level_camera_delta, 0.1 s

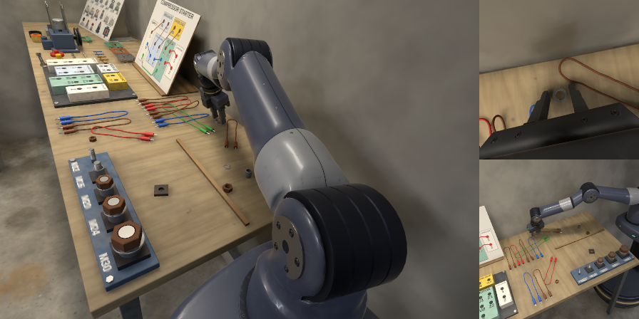R -9 468 883, 25 94 23, 66 1 -75, 39. Base. Camera 483, 9 59 80, 99 -15 0

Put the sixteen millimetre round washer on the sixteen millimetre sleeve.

R501500500500500500461 B500500500
